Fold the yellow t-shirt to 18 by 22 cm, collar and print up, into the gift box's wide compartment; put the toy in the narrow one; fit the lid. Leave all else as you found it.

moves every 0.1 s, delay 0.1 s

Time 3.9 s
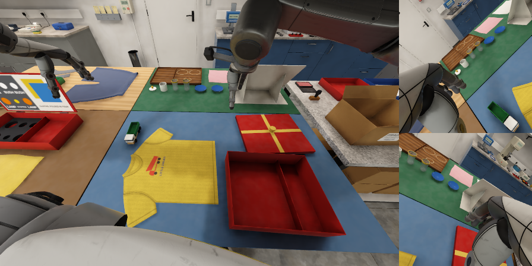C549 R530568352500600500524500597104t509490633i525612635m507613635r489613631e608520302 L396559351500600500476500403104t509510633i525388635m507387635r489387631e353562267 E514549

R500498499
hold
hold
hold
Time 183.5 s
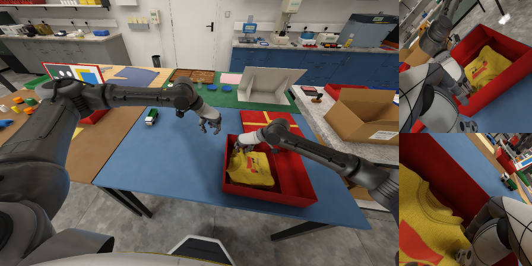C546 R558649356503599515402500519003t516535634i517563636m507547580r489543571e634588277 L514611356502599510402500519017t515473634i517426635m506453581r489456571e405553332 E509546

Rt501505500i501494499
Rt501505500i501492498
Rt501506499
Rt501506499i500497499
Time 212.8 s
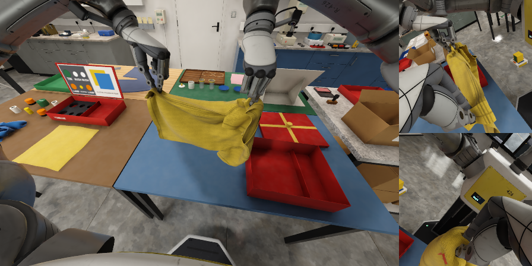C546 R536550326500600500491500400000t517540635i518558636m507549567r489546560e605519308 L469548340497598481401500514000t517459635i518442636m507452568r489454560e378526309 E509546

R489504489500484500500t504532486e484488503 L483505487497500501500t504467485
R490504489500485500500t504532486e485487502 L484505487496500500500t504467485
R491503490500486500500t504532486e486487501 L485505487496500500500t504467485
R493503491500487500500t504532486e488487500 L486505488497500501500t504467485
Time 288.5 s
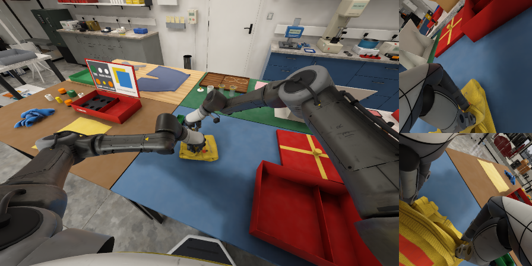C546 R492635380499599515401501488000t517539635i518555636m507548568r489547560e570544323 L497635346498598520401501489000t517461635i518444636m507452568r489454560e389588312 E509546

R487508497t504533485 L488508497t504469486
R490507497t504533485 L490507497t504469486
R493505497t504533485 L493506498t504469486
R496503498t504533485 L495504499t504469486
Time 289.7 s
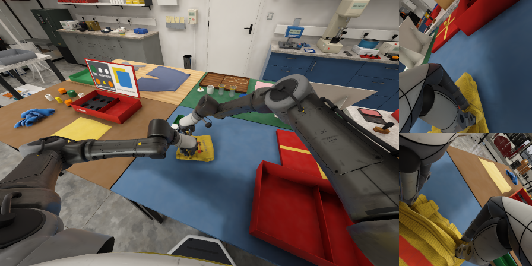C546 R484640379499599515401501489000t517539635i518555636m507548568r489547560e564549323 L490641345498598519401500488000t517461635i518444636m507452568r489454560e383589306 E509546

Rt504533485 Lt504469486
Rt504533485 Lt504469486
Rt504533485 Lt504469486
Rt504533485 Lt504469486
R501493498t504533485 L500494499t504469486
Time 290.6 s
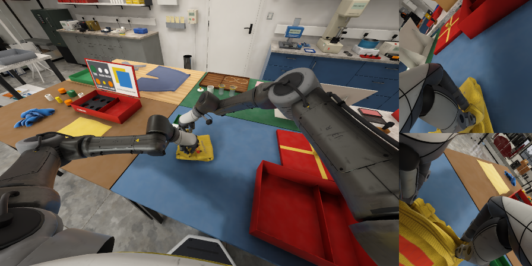C546 R485634379499599515401501489000t517539635i518555636m507548568r489547560e565545323 L490634345498598520401500489000t517461635i518444636m507452568r489454560e383585308 E509546

R499479500t504533485 L500480499t504469486
R499486499t504533485 L499486499t504469486
R498492499t504533485 L498491499t504469486
R494500498t504533485 L494499499t504469486
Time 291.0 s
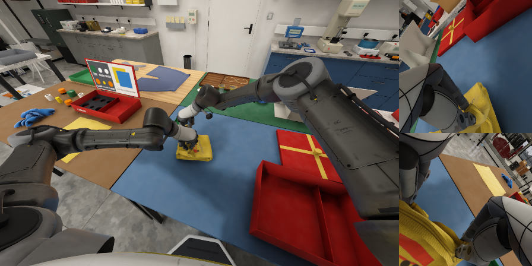C546 R484627379498599515401500488000t517539635i518555636m507548568r489547560e565539323 L489627345497598520401500488000t517461635i518444636m507452568r489454560e381579310 E509546

R489507497t504533485 L489507498t504469486
R486513497t504533485 L486513497t504469486
R485516497t504533485 L485516497t504469486
R488517497t504533485 L488517497t504469486
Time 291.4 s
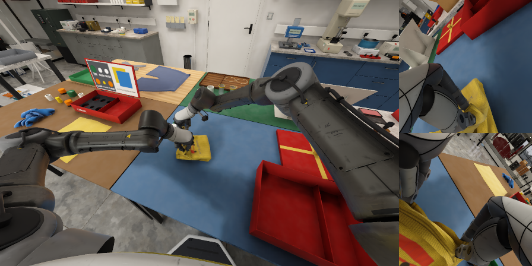C546 R479631378498599515401500488000t517539635i518555636m507548568r489547560e561542323 L484631345497598520401500488000t517461635i518444636m507452568r489454560e378579306 E509546

R491517498t504533485 L491518497t504469486
R493517498t504533485 L493518498t504469486
R494518497t504533485 L493519498t504469486
R496517498t504533485 L495517498t504469486
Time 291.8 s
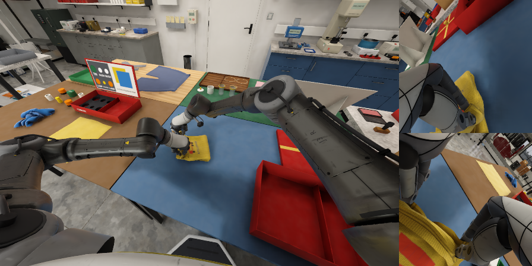C546 R474640378498599515401500488000t517539635i518555636m507548568r489547560e555551323 L479640344497598520401500488000t517461635i518444636m507452568r489454560e375583301 E509546

R497514498t504533485 L496515498t504469486
R498511498t504533485 L498511498t504469486
R499507498t504533485 L499508498t504469486
R500504498t504533485 L500504499t504469486
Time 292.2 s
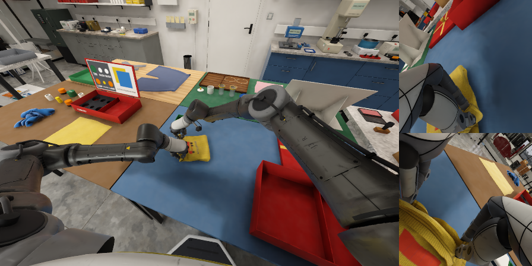C546 R473646378498599515401500488000t517539635i518555636m507548568r489547560e554556323 L478646344497598520401500488000t517461635i518444636m507452568r489454560e375585299 E509546

Rt504533485 L501501499t504469486
Rt504533485 Lt504469486
Rt504533485 Lt504469486
Rt504533486 Lt503469487i506531484
Rt502522491i503480491m500500502r500499502 Lt502479492i504520491m500500502r500501502
Rt498498498i499508501m500499507r500497506 Lt499502498i500493500m500501506r500503506
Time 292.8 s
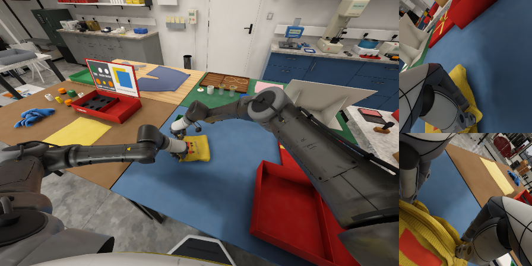C546 R472646378498599515401500488000t517539635i518555636m507548568r489547560e553556323 L478646344497598520401500488000t517461635i518444636m507452568r489454560e375586299 E509546

Rt497479499i498525500m500500508r500498507 Lt497521500i499476500m500503509r500503508
Rt496476499i497530499m500500507r500499506 Lt496524500i499472499m500502508r500502507
Ri498524499m500500505r500499506 Lt497521500i499476499r500500506
Rt499493500i499509499m500499504 Lt499508499i499491499m500499503
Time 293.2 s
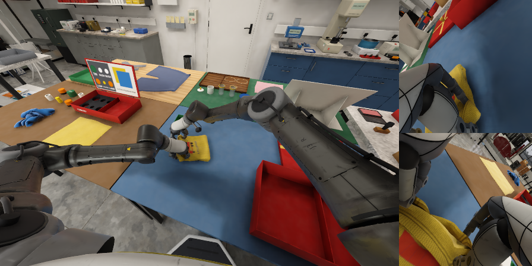C546 R472646378498599515401500488028t514520634i517581636m507548577r489544568e553556323 L478646344497598520401500488027t514480634i517420635m507454578r489457569e375586299 E509546

Lt500501500
Ri500499500
R501499499
L501500499
hold
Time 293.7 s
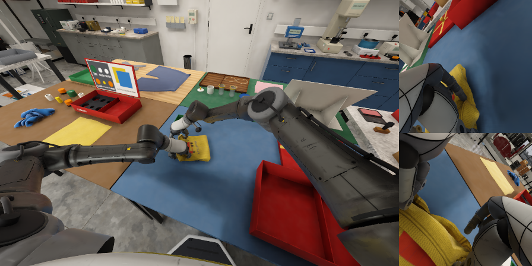C546 R472646378498599515401500488033t513517634i516585635m507547580r489543572e553557323 L478646344497598520401500488033t513483634i516415635m507453580r489457571e375586299 E509546

R501500498
hold
L501500499
hold
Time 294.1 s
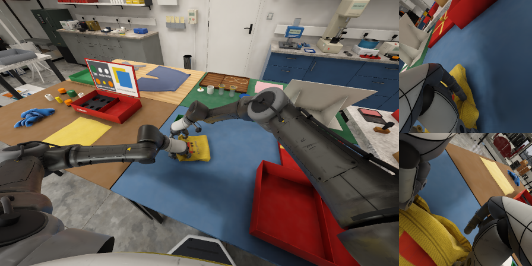C546 R472647378498599515401500488033t513517634i516585635m507547580r489543572e553557323 L478647344497598520401500488033t513483634i516415635m507453580r489457571e375586299 E509546

R501499499
R502499499
R503499499 L502499498
R503499499
R503499498 L503499499
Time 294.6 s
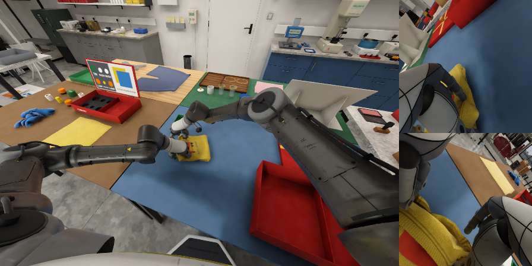C546 R473647378498599515401500488033t513517634i516585635m507547580r489543572e554557323 L478647344497598520401500488033t513483634i516415635m507453580r489457571e375586299 E509546

R503499498
R503498499 L502499499
R503498499 L502499499
R503499499 L503499499
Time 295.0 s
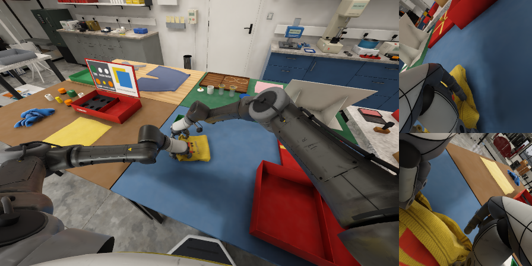C546 R474647378498599515401500488033t513517634i516585635m507547580r489543572e554557323 L479647344497598520401500488033t513483634i516415635m507453580r489457571e375587299 E509546

hold
R502499499
hold
hold
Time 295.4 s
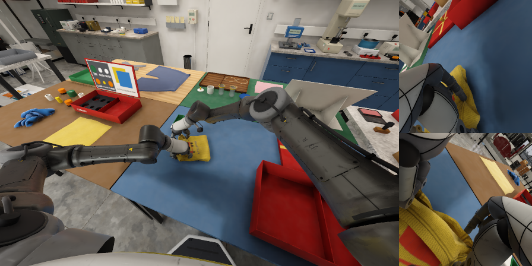C546 R474647378498599515401500488033t513517634i516585635m507547580r489543572e555557323 L480647344497598520401500488033t513483634i516415635m507453580r489457571e376587299 E509546

hold
R501491498 L501493499
R502484499 L501487500
R503482499 L501484500
R502483498 L501484499
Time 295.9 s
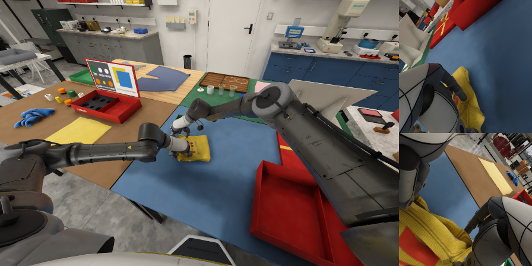C546 R475642378498599515401500489033t513517634i516585635m507547580r489543572e556552323 L479643345497598520401500488033t513483634i516415635m507453580r489457571e375584300 E509546

R502482499 L501484499
R502483498 L500485500499500500500
R502489499 L501490499
R501496499 L501496498500500500500
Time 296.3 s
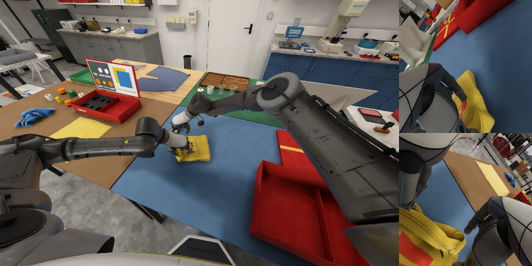C546 R475636378498599515401500489033t513517634i516585635m507547580r489543572e557548323 L479637345497598520401500488033t513483634i516415635m507453580r489457571e375581301 E509546

hold
hold
R501499498 L501500499
Ri500498500 Lt500502500i500498501
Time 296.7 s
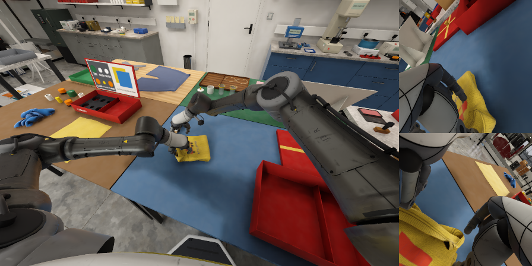C546 R475636378498599515401500488033t513517634i516585635m507547580r489543572e557547323 L479637345498598520401500488033t513483634i516415635m507453580r489457571e375580301 E509546

R504498498499500501500t501504500i500495500 L501499499500498500500t499503500i500497501
R506498499499500502500t501507500i500492500 L501497500500495499500i500497500
R509498499499500502500t502510500i500490500 L501497501499492499500
R511498498499500503500t502510500i500489500 L501497501499490500500
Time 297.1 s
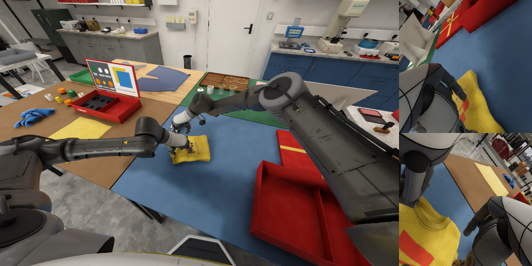C546 R477635378496599514401498488023t514523634i516577635m507547580r489543572e560548323 L479637345497598518402501481037t513486634i516412635m507453580r489457571e375582301 E509546

R513498498499500504500t502510500i501489500 L501497502499488500500
R515498499498500504500t501510500i500493500 L501497503499486499500
R517498498498500505500t500503500i500495500 L502496503499485499500
R518498497498500506500t500503500i500497500 L502496504499484499500
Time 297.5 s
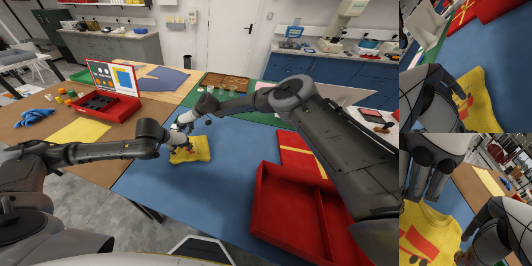C546 R482635378491599512401492488007t516534634i517567635m507547580r489543572e566549323 L479636346495599516407501464038t513486634i516411635m507453580r489457571e376586300 E509546

R518498497498500506500 L502498504498483499500
R517499496497500505500t501508498i501493498m500500499r500501498 L503498504498482499500
R517499496497500505500t500502500i500499500m499500500r500501500 L503498505499482500500
R516499495498499506500t500503499i500497499 L503498505499483500500
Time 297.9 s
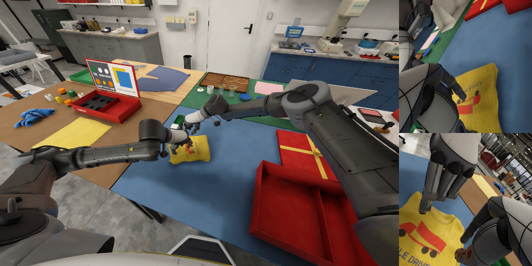C546 R489635377483598508402484489000t517538634i517561635m507547580r489544571e576552322 L480635349493599511419501441038t513486634i516411635m507453580r489457571e379593300 E509546

R516499494498499506500t500506498i501494498m500500498r500500498 L504499505499483499500
R516500493497500505500t500499500i500501500m500500501r500499500 L505499505499482499500
R515500491497500505500i499504501m500500501 L505499505499483499500
R515501490498499505500t499496502i499506502 L505499506499483499500
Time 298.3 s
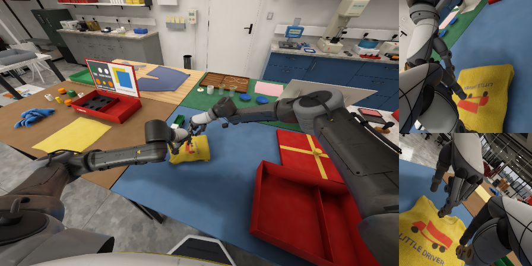C546 R495635374475597505404475489000t517540633i518560634m507547580r490543570e584556320 L481635351493600507438501421038t513486634i516411635m507453580r489457571e385600301 E509546

R517502490497499506500 L506500507499483499500
R518504490497499506500 L507500507500483499500e520511508
R518505490497499505500 L507501508500482498500
R516506490497499505500 L508501509500482498500
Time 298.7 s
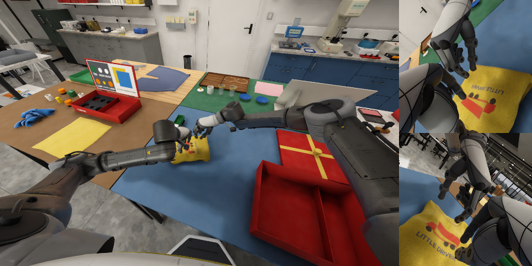C546 R502636370467594501406467489002t516537635i517564635m506547580r490543571e593561317 L483635355495600503461501408038t513486634i516411635m507453580r489457571e393606303 E509546

R514507490497499505500 L508503509500483499500
R512508492497500505500 L508504508500483499500
R508508495498500505500 L508504508500483498500
R505509496498499505500 L507505507500483498500
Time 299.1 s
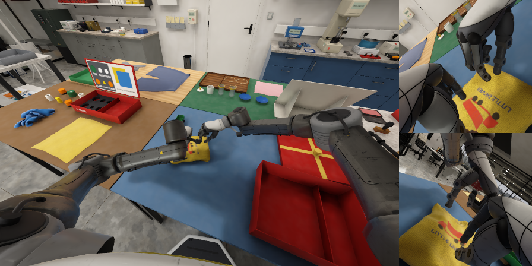C546 R508640367459591496410459490002t516537635i517564635m506547580r490543571e599568314 L487637359498600501490501400038t513486634i516411635m507453580r489457571e405613306 E509546

R502509497 L506505506500484498500
R499510497 L505507504500486499500
R497511497 L505512502500492500500e512505501
R498510498 L504517501500497500500
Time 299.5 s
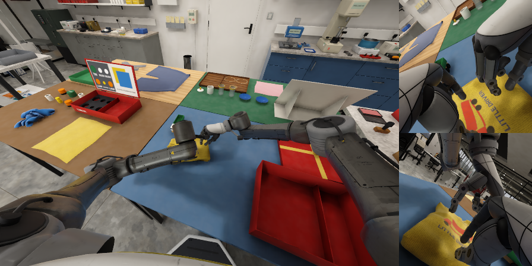C546 R508644366456590495411456490002t516537635i517564635m506547580r490543571e599572313 L489640361500600500510500400038t513486634i516411635m507453580r489457571e412617306 E509546

R498507499 L504518500
R497506498 L503518499
L502511499
hold
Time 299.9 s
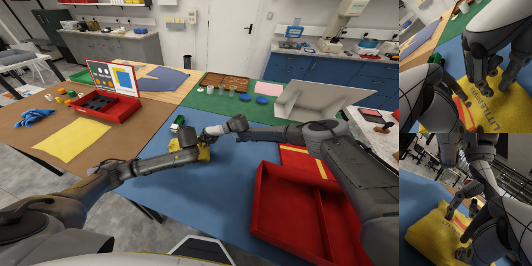C546 R507648365456590494411456490002t516537635i517564635m506547580r490543571e597575313 L491648362500600500511500401038t513486634i516411635m507453580r489457571e414619304 E509546

hold
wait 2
R500500499 L500499499500499500500
hold
hold
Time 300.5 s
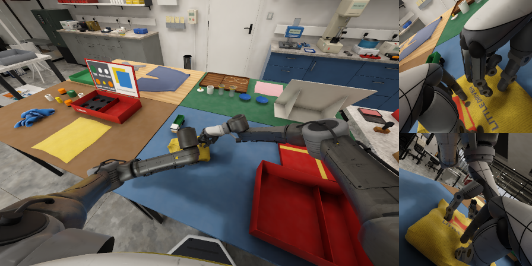C546 R507648366457590495411456490002t516537635i517564635m506547580r490543571e597575313 L491648362500600500511500401038t513486634i516411635m507453580r489457571e414620304 E509546

Lt500501499
hold
R500500499 Lt500501500
hold
hold
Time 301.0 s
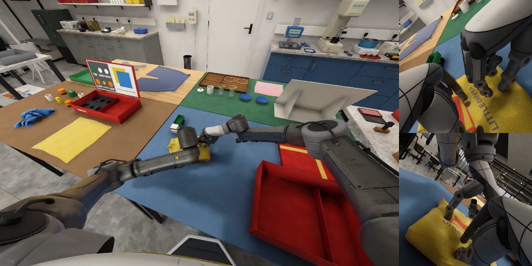C546 R507648366457590495411456490002t516537635i517564635m506547580r490543571e597575313 L491648362500600500512500401039t512487634i516411635m507453580r489457571e414620304 E509546

Lt500498500i501504500
R499500498 Lt500493500i501508500m500500497r500500497
Lt500493500
R500499499 Lt500495500m500500496r500500497
Li500502500m500500497r500500497
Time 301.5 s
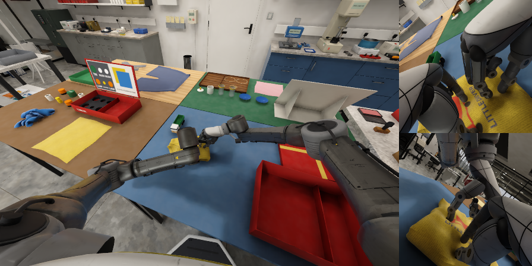C546 R506648365457590495411456490002t516537635i517564635m506547580r490543571e596576313 L491648362500600500512500401030t513482634i517419635m507453577r489457569e414620304 E509546

Lm500500497
Lt500499500m500500499r500499499
R500500499 Li499501500m500500501
Lm500500502r500500501
Lm500500502r500500502
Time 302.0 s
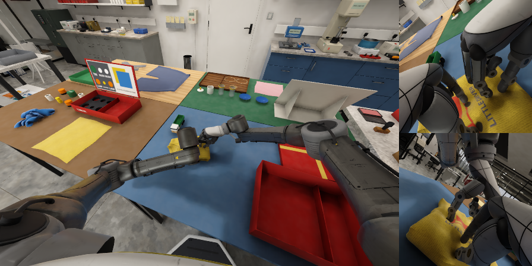C546 R506649366457590495411456490002t516537635i517564635m506547580r490543571e596576313 L491648362500600500512500401028t513481634i517420635m507453575r489456566e414620304 E509546

Lt500498500i500501500m500500502
R500496498t499496500i499504500 L499492499t501492499i501507499
R501492498t499493500i499507500 L499482499t501485498i502514498m500500499r500500499
R503487499t498490500i499510500 L499475499500502500500t501481496i502518496m500500497r500500497
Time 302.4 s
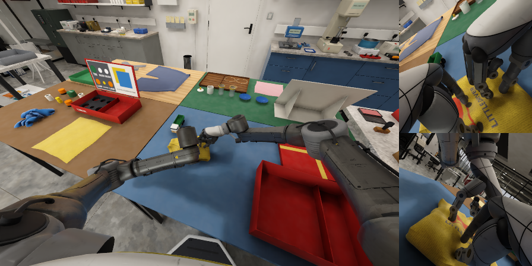C546 R507647365457590495411456490007t516534635i517567635m506547580r490543571e597575313 L491645362500600500512500401017t515473633i517428634m507453577r489456568e414619305 E509546

R503484499t499490499i500511500 L500473498500504501500t499503501i499495501m500500499r500501500e498487512
R503484499500500499500i500508500 L501478496501507502500m500501504r500501504
R503490500 L501488497501506501500m500501504
R501497499t500499500 Lm500500502r500500503
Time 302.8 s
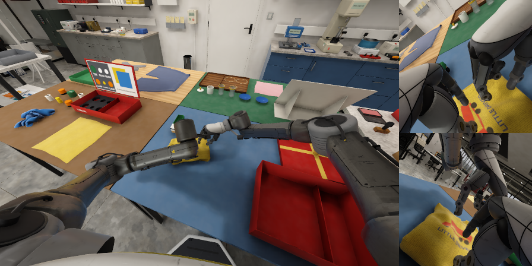C546 R508642366457590495410457490021t514525634i517577635m506547580r490543571e599571313 L491637361499600501504501400019t515474634i516424635m507454578r489457569e413615308 E509546

L500499499m499499502
R500499499
R501498500501500499500 L501498498500502500500
R502496501 L501497496500505501500
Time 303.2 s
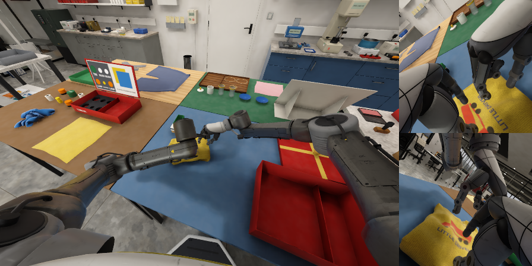C546 R508642366458590495410457490022t514524634i517578635m506547580r490543571e599570313 L491637361499600501503501400022t514476634i516422635m506453580r489457571e412615308 E509546

R502495503501500498500 L501496494501507501500
R503494504501501497500 L502495493501509501500
R503493505502501497500 L503495492500512502500
R503493506503500496500 L504494492500514502500
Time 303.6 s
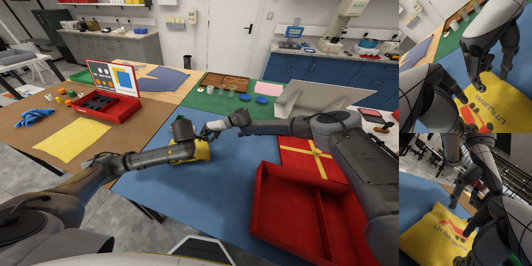C546 R509640368461592497409461490022t514524634i517578635m506547580r490543571e599568314 L492635359497600502491502400022t514476634i516422635m506453580r489457571e410613308 E509546

R503493507503500495500 L505494491500515502500
R502492507502501495500 L506495491500516502500
R502493507502501495500 L506495491500516502500
R502494507503501495500 L506496491500516502500
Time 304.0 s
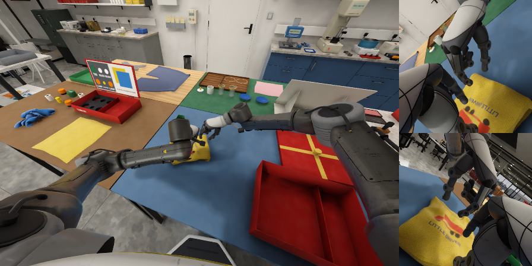C546 R511637372467594501406467489022t514524634i517578635m506547580r490543571e598563315 L494633356493600503468501405022t514476634i516422635m506453580r489457571e407610309 E509546

R501496506503501495500 L507497492500517502500e492488505
R500496505503500495500 L507498493501517502500e492488505
R499497504503500495500 L508499494501516501500
R499498504502501495500 L508500494501516501500
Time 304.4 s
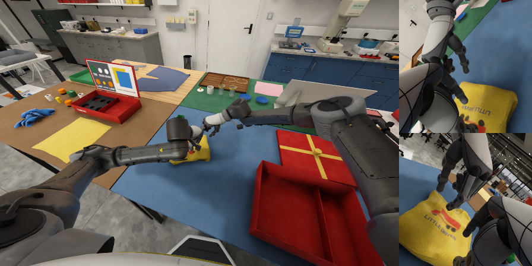C546 R511636375474597505404475489022t514524634i517578635m506547580r490543571e596558316 L497632353491599507445501417022t514476634i516422635m506453580r489457571e403605311 E509546

R498499505502501495500 L509501494501517501500
R497499506503500495500 L509501494501517501500
R497500505502500495500 L509501494502517500500
R496500505502500495500 L509502494502517500500
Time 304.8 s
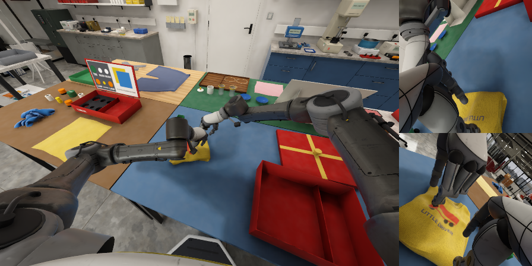C546 R510636378483598508402484489022t514524634i517578635m506547580r490543571e591554319 L501633350491599512423501436022t514476634i516422635m506453580r489457571e401601312 E509546

R496499505503500495500 L509503495501516501500
R496500504503500495500 L509504496501516501500
R496501503502500495500 L509504496501517501500
R496501503502501495500 L508505496501517501500
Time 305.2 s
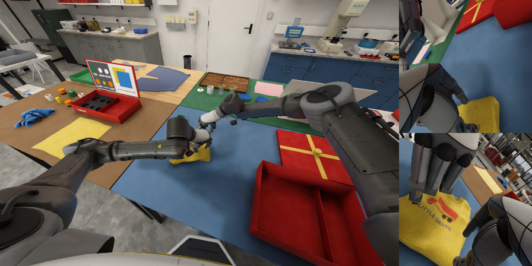C546 R509637381489599511401491488022t514524634i517578635m506547580r490543571e587552320 L505635349493599515411500455022t514476634i516422635m506453580r489457571e400599314 E509546

R496503501502501495500 L508506497501515500500
R496506499502500496500 L508509498501514500500
R497508499501500497500 L507511499501513500500
R498509499501500498500 L506511500501511500500
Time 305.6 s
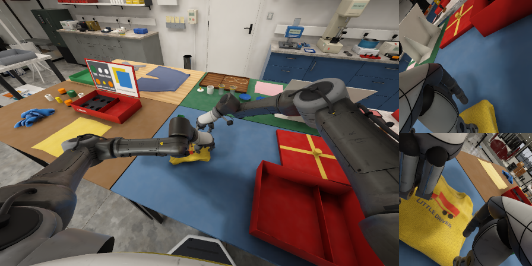C546 R507639382496599514401497489022t514524634i517578635m506547580r490543571e583550321 L508639349495598518403500477022t514476634i516422635m506453580r489457571e401596316 E509546

R499508498501500498500 L505510500501508500500
R500506498 L504507499500506499500
R500503498 L502504499
L501501499500501500500
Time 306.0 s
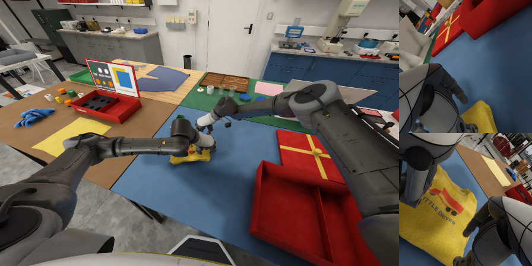C546 R507643381498599515401500489022t514524634i517578635m506547580r490543571e580552321 L510643349498598519401500488022t514476634i516422635m506453580r489457571e401595317 E509546

hold
hold
R500501499 L500502499
R500504499 L500505499
